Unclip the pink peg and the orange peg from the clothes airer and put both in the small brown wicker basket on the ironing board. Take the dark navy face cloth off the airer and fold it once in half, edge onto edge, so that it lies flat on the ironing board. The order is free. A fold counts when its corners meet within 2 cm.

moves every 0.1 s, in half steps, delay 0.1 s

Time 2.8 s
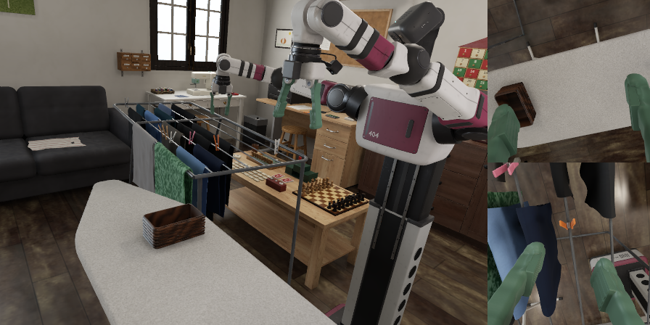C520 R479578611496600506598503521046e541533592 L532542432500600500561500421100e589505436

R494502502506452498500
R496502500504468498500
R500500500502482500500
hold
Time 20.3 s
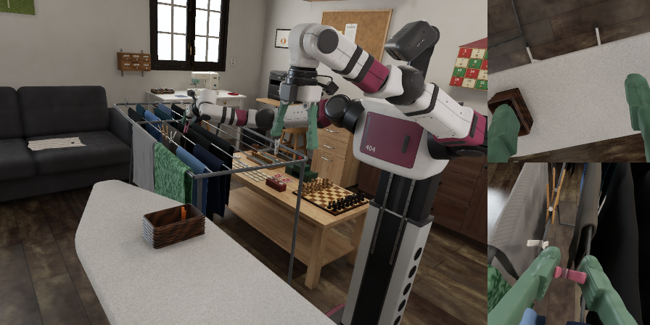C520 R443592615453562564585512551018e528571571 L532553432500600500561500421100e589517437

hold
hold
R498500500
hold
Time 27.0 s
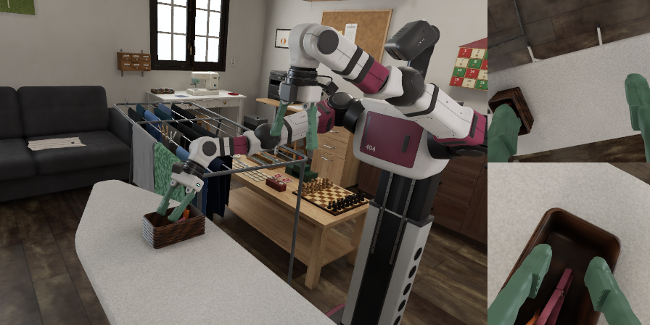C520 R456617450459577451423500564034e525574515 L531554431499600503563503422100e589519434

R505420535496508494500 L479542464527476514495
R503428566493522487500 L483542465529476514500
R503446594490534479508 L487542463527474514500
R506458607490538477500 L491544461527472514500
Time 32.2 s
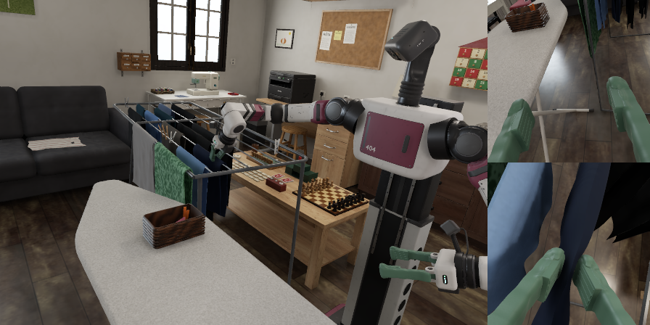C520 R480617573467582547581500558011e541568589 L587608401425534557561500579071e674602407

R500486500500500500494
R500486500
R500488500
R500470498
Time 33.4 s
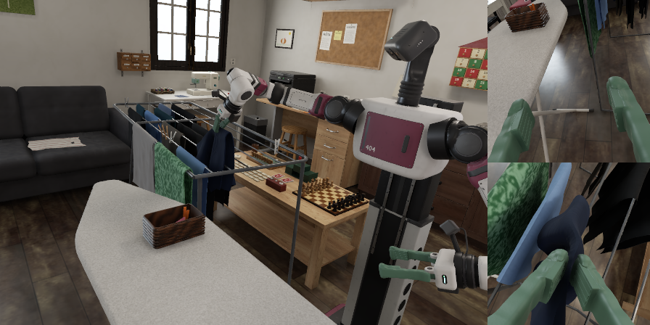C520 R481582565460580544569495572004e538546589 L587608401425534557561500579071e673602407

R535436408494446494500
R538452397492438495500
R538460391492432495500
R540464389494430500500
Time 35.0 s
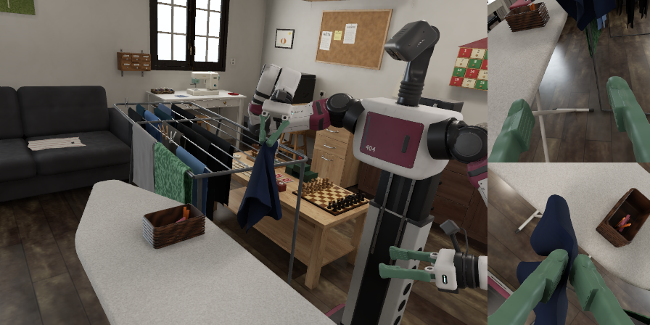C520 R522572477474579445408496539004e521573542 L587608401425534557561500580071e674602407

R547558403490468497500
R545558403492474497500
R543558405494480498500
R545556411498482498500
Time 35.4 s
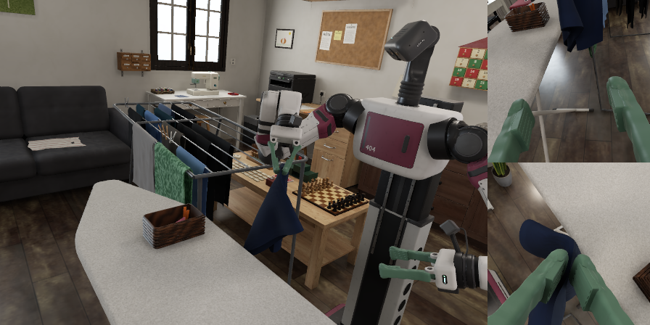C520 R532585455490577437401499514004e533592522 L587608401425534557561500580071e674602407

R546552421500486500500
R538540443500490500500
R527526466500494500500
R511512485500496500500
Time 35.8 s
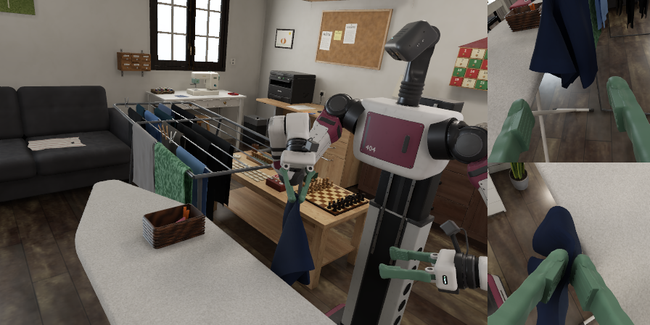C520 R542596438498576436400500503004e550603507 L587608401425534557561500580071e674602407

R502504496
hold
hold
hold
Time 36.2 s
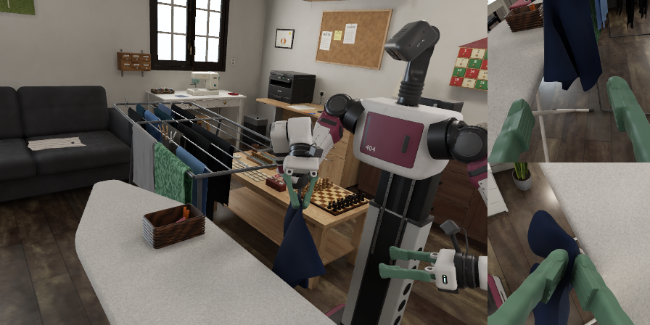C520 R543597436499577436400500501004e552604506 L587608401425534557561500579071e673602407

hold
hold
hold
hold
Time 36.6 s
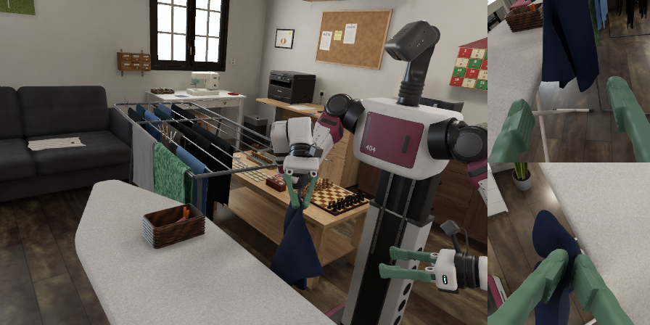C520 R543597436499577436400500501004e552604506 L587608401425534557561500579071e673602407

hold
hold
hold
hold
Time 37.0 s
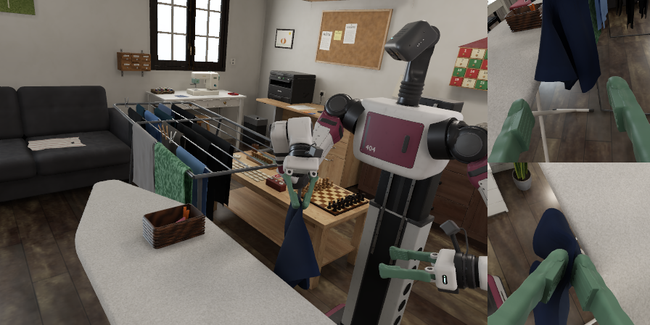C520 R543597436499577436400500501004e552604506 L587608401425534557561500579071e673602407

hold
hold
hold
hold
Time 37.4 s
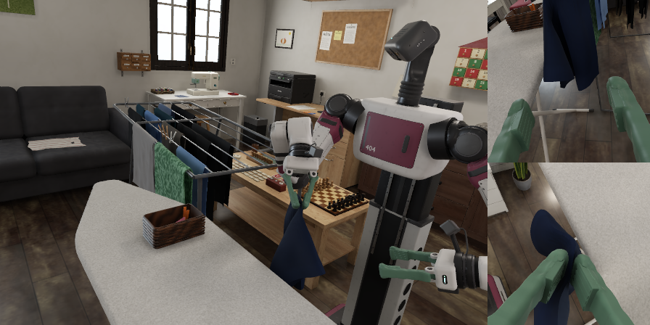C520 R543597436499577436400500501004e552604506 L587608401425534557561500579071e673602407

hold
hold
hold
hold
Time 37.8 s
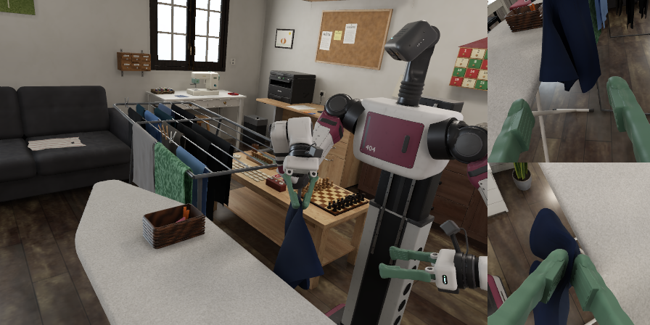C520 R543597436499577436400500501004e552604506 L587608401425534557561500579071e673602407

hold
hold
hold
hold
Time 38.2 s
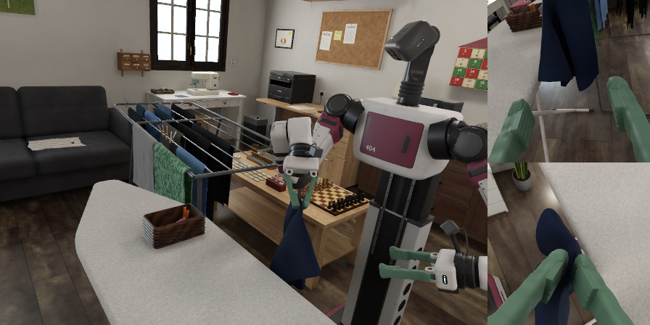C520 R543597436499577436400500501004e552604506 L587608401425534557561500579071e673602407

hold
hold
hold
hold
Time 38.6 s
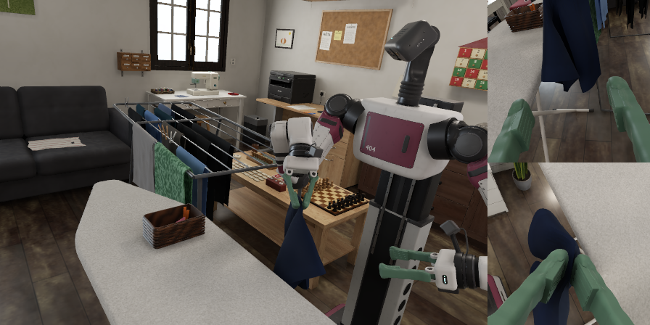C520 R543597436499577436400500501004e552604506 L587608401425534557561500579071e673602407

hold
hold
hold
hold
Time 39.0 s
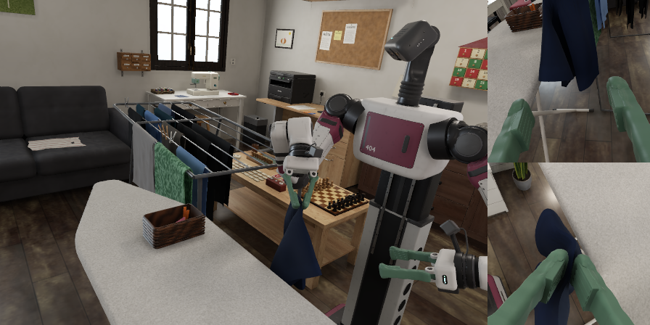C520 R543597436499577436400500501004e552604506 L587608401425534557561500579071e673602407

hold
hold
hold
hold
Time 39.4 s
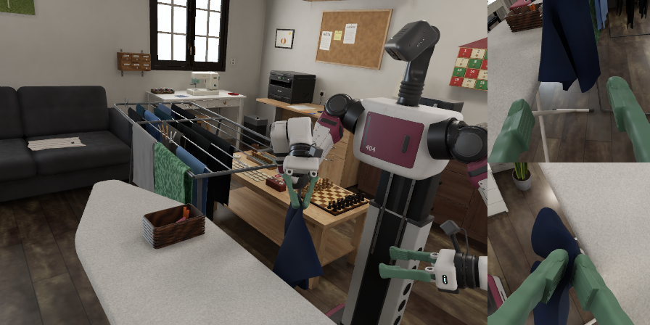C520 R543597436499577436400500501004e552604506 L587608401425534557561500579071e673602407

hold
hold
hold
hold
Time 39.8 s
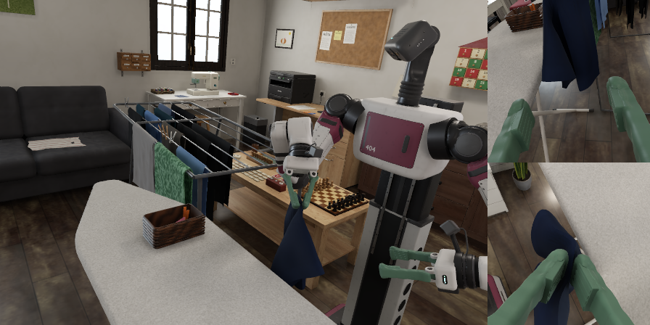C520 R543597436499577436400500501004e552604506 L587608401425534557561500579071e673602407

hold
hold
hold
hold
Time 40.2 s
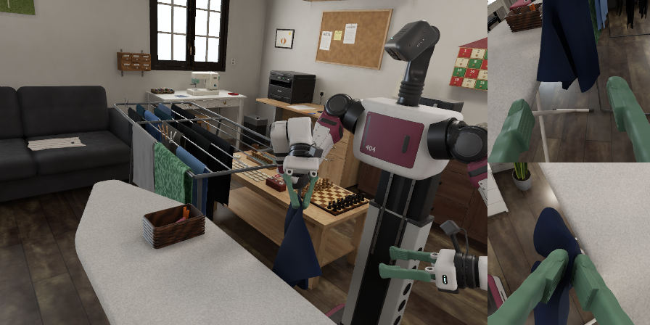C520 R543597436499577436400500501004e552604506 L587608401425534557561500579071e673602407

hold
hold
hold
hold
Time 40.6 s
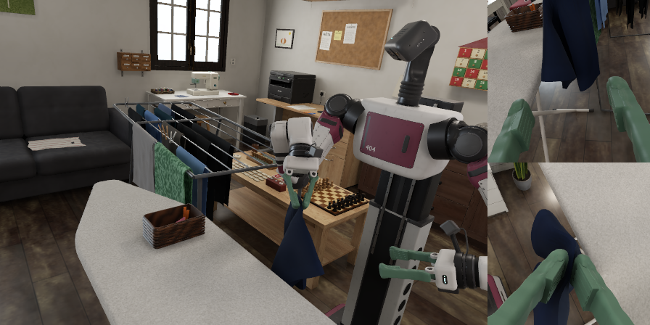C520 R543597436499577436400500501004e552604506 L587608401425534557561500579071e673602407

hold
hold
hold
hold
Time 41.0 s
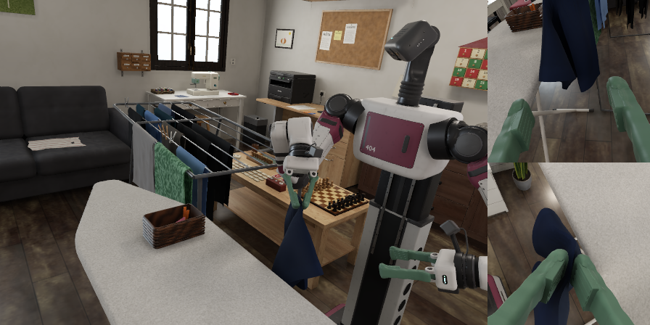C520 R543597436499577436400500501004e552604506 L587608401425534557561500579071e673602407

hold
hold
hold
hold
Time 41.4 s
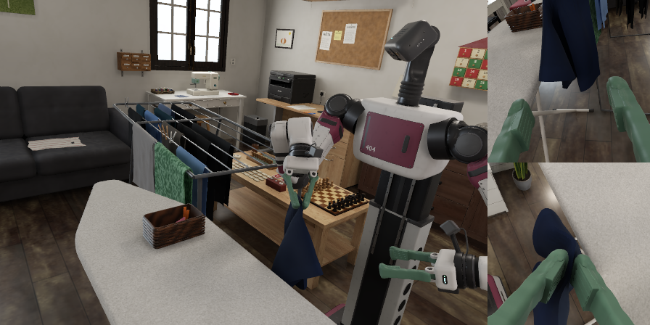C520 R543597436499577436400500501004e552604506 L587608401425534557561500579071e673602407

hold
hold
hold
hold
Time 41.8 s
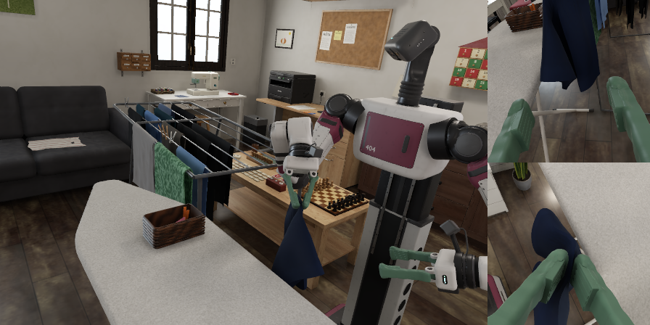C520 R543597436499577436400500501004e552604506 L587608401425534557561500579071e673602407

hold
hold
hold
hold
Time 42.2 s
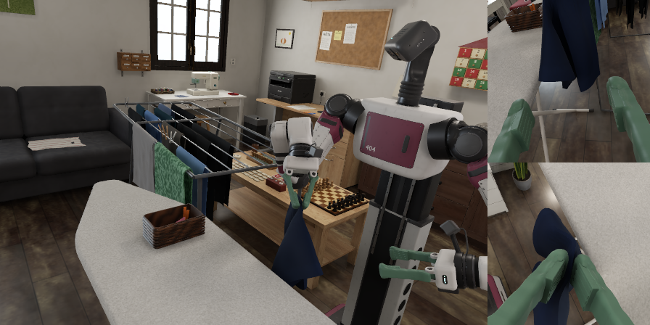C520 R543597436499577436400500501004e552604506 L587608401425534557561500579071e673602407

hold
L480508504496502500495
L453516511494506502500
L425526516492508503500
L404534521488510503500
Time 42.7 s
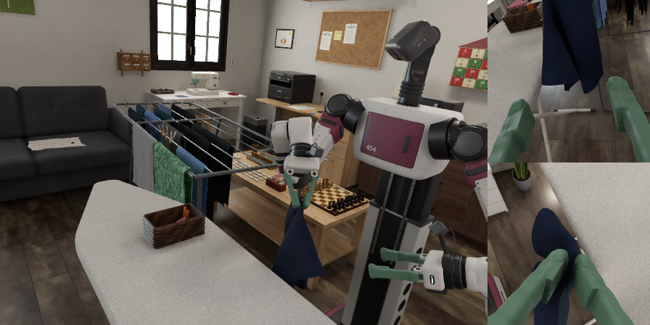C520 R543597436499577436400500501004e552604506 L580611403426535558563503578071e668604407

L396538524486510503500
L400538527488510503500
L419532532492506501500
L441526534494502500500
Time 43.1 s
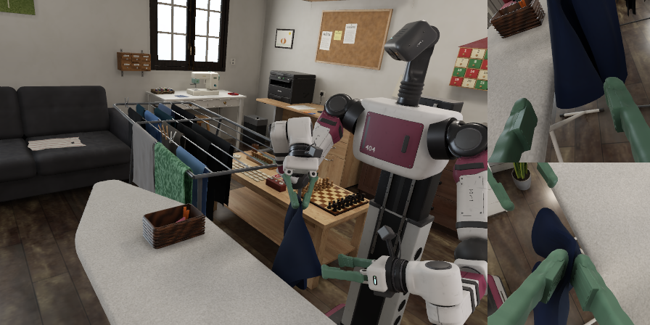C520 R543597436499577436400500501004e552604506 L558619409431537562569511571066e645607410

L462520529
L474516522498498500460
L485510511500498500460
L496502504500500500460
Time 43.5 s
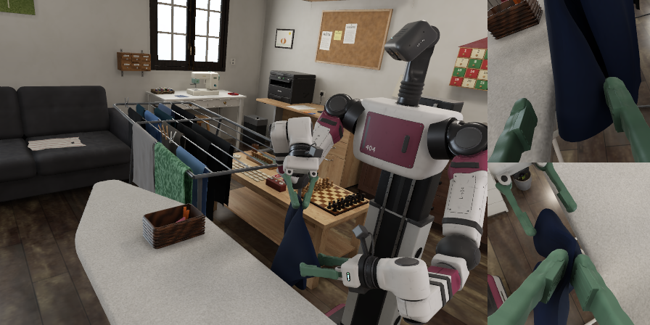C520 R543597436499577436400500501004e552604506 L549624415431539561569513571066e636609415

hold
L502498500500500500460
L502500500500500500460
L500500500500500500490
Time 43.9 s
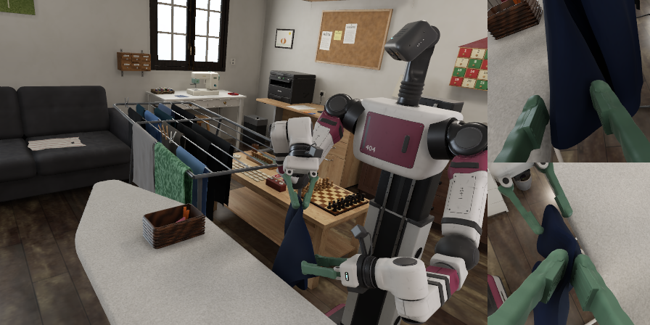C520 R543597436499577436400500501004e552604506 L549623415431539561569513571037e636609415

L500500500500500500490
L500500500500500500490
L500500500500500500492
hold
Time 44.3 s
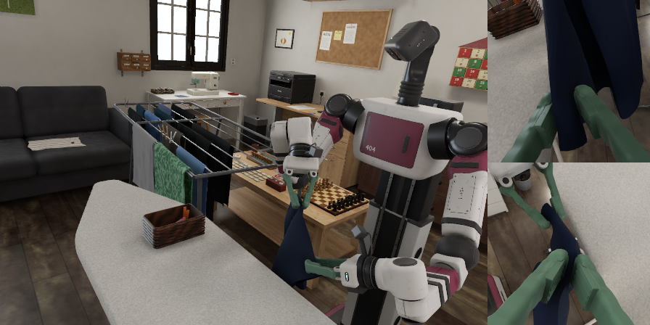C520 R543597436499577436400500501004e552604506 L549624415431539561569513571012e636609415

hold
L502498500500500500497
hold
L500500500
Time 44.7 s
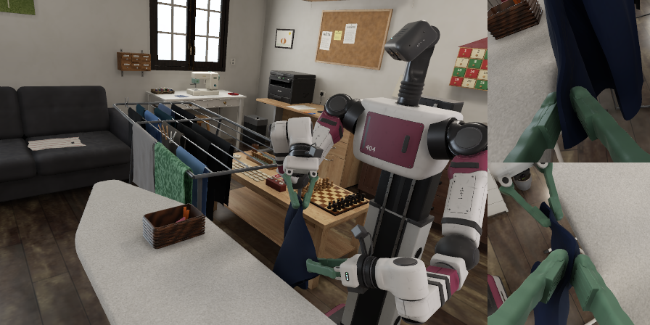C520 R543597436499577436400500501004e552604506 L549623415431539561569513571005e636609415

L500500500500500500507
hold
hold
hold
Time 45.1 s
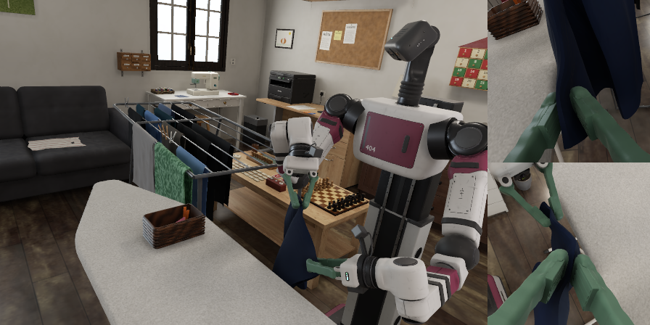C520 R543597436499577436400500501004e552604506 L549623415431539561569513571005e636609415

hold
hold
hold
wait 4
R497496510502486500500 L505482508505506490500
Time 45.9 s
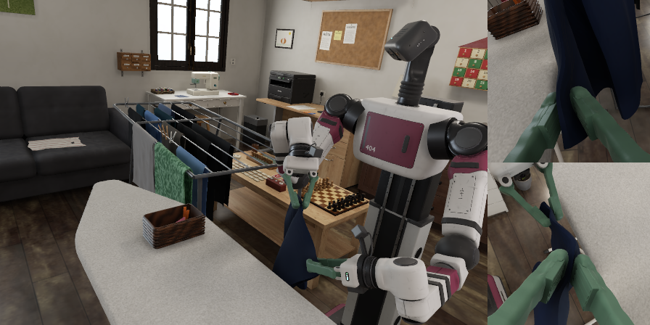C520 R543597436499577436400500501004e552604506 L549623415431539561569513571005e636609415

R492492521502470500500 L511460515509512483500
R486488531502466500500 L514436521507518482500
R481486539504468502500 L518418527503524488500
R483484543504470502500 L522412530497526492500
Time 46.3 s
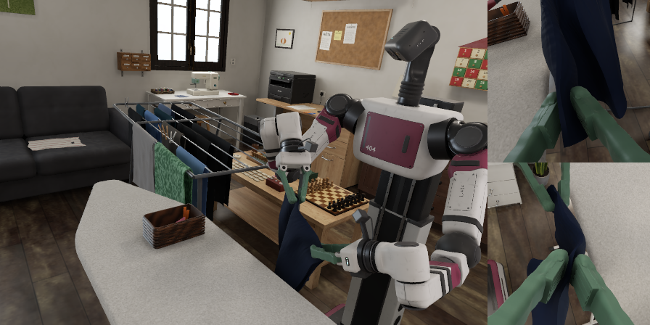C520 R541595441512578438402499480004e545600510 L552613418442543569577502564005e633605412

R483482541502472500500 L522414528495524492500
R476484532500478498500 L513422519490518493500
R467488518496488496500 L497434508486508493500
R453494488492500495500 L469458484487490489500
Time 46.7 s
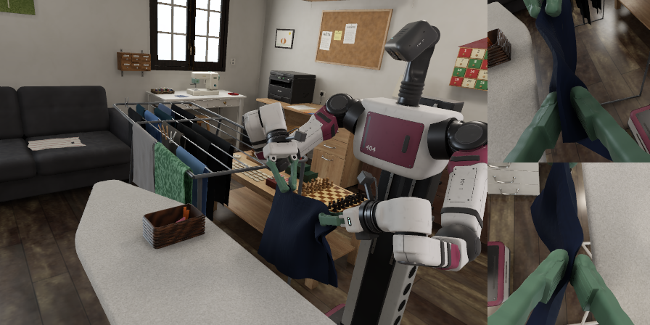C520 R536592449523578442407500462004e536594517 L555595423455551574586501552005e627597407

R439496463488510495500 L443480460487474487500
R428498446486518495500 L430494447487462489500
R422498438486524497500 L422500440489456491500
R422498438486528499500 L420502438492454493500
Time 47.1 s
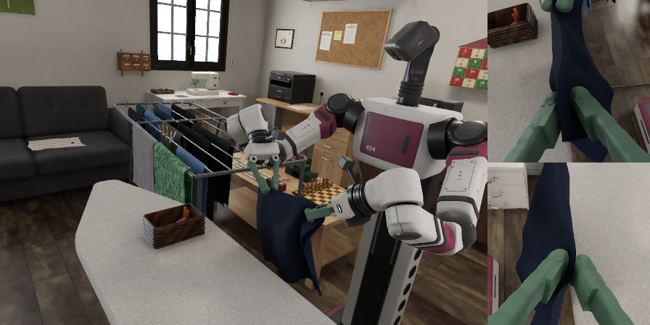C520 R522591441522572434405502470004e532590518 L543591414447562558573499568005e619588404

R424500440484530501500 L420502440494454496500
R426502442486532501500 L424504442494454500500
R430504443488534501500 L426506444496454502500
R432506445488534503500 L428508444498454504500
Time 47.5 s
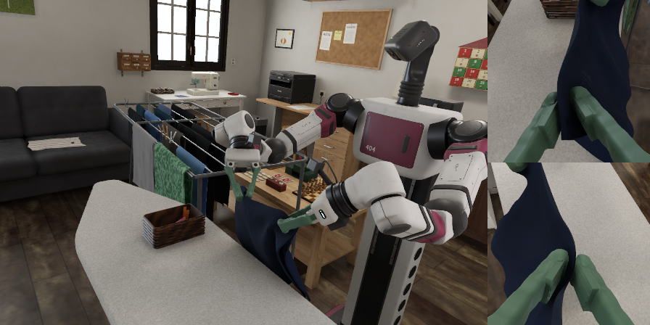C520 R505591428507564424400501491004e531585513 L525591402433566535546499589005e612581404

R432506447488536503500 L430508445499454508500
R436508449488536503500 L434510449499456510500
R441514453488536505500 L439514453499456512500
R451526460490536503500 L449528462499460510500
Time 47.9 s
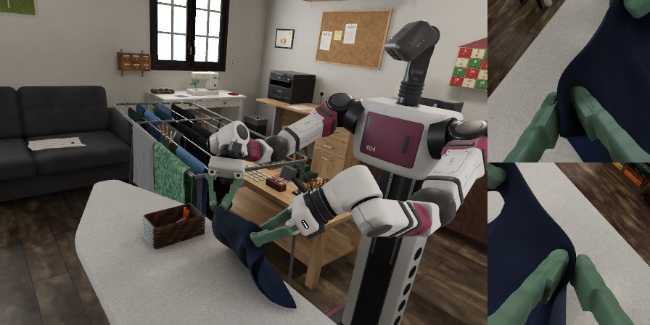C520 R490593416486557419401499517004e532581507 L510593390423562512515501599005e606576406

R462538469494534500500 L460540469501464508500
R470546474494530500500 L468548474501466510500
R474550478494530502500 L474550478501468510500
R477550480494530504500 L475552480499468512500
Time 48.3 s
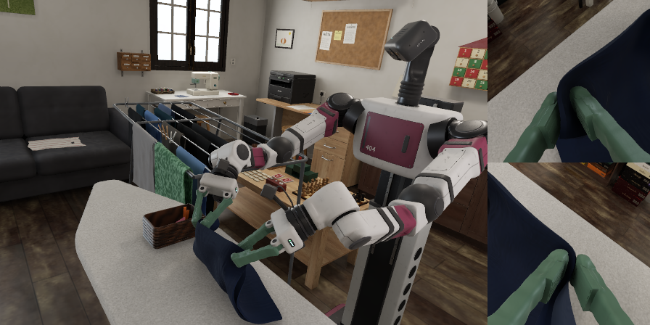C520 R481602410467553422408501540004e534580501 L502602384418557491489499599005e602576411

R479548482492530505500 L477550480495468514500
R481540487491528507500 L483542483493468518500
R487528489489524507500 L487530487493472518500
R494514494494514506500 L493516491495484512500
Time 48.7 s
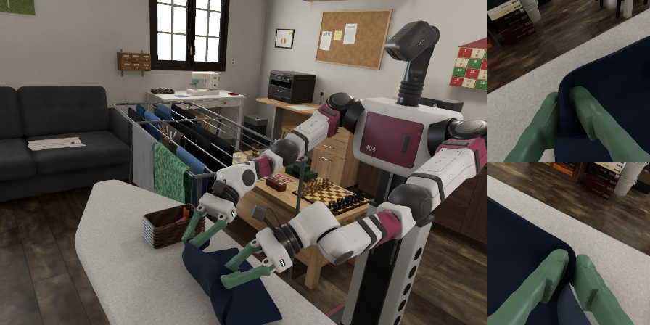C520 R477611406449546428419500558004e538580496 L497611380417547470466500594005e599578416

R498504498
hold
hold
hold
hold
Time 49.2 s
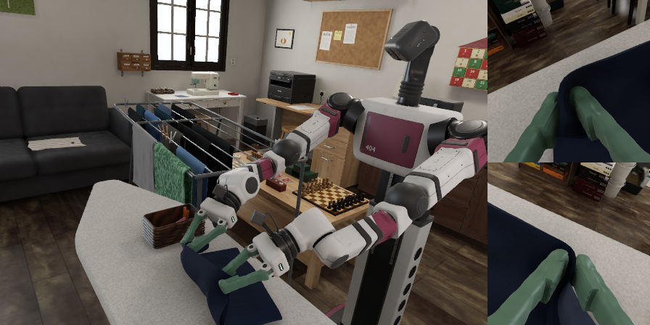C520 R476612406445544429421500561004e539580495 L496612379417544466462500593005e598578417

hold
hold
R500500500500500500524 L502500500500500500523
hold
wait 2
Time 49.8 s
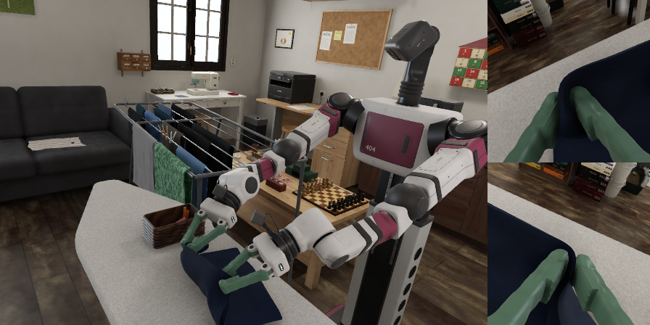C520 R476612406445544429421500561004e539580495 L496613379417544466463501593009e598579417

hold
hold
hold
hold
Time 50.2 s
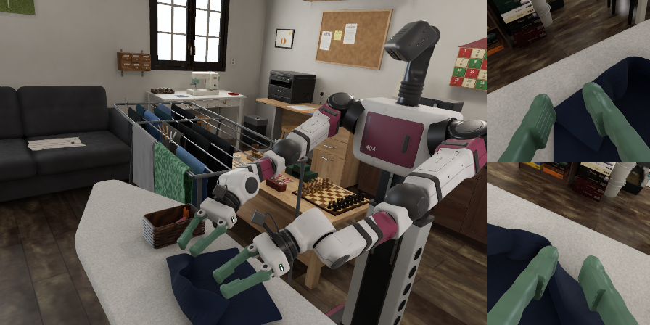C520 R476612406445544429421500561027e539579495 L496613379417544466462500593028e598579417

R502496500 L500496502
R504490502 L502490504
R505478508 L508478503
R509462515 L518458503502500500500
